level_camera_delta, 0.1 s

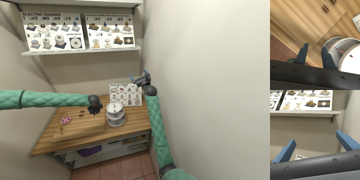R 21 319 666, -41 -24 88, 90 -26 34, 110. L -351 659 542, -21 95 23, 73 0 68, 36. Base. Camera 1713, 0 59 81, 100 0 0

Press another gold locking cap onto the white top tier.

R500499500 L452519491500483501500 B500500500
